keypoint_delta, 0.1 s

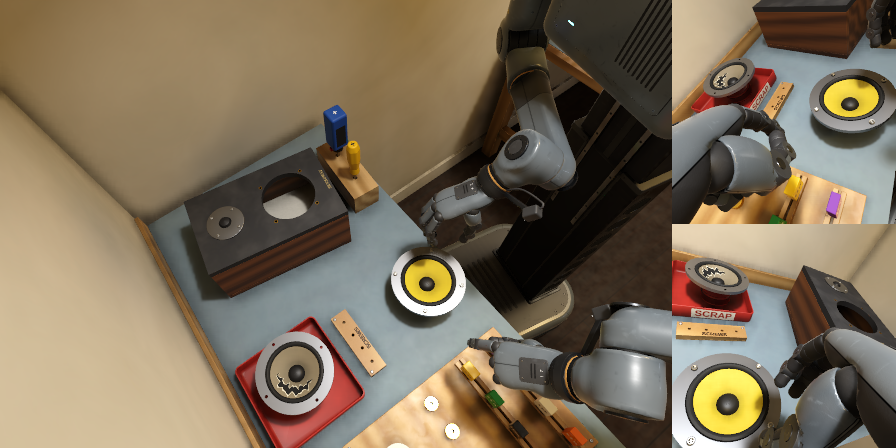R 160 756 374, -2 98 -20, -100 -1 5, 42, tips 17 18 124, 26 76 125, 6 76 125, -15 76 121. L 235 753 146, 18 95 25, 98 -15 -13, 0, tips 35 -77 95, 30 -110 121, 6 -40 64, -13 -38 59. Base. Camera 928, -7 87 48, 100 9 0

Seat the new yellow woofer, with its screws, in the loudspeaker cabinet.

R500500500505500500496500500t500501500i500500500m500500500r500500500 L500500500t500500500i500499500m500500500r500500500 B500500448
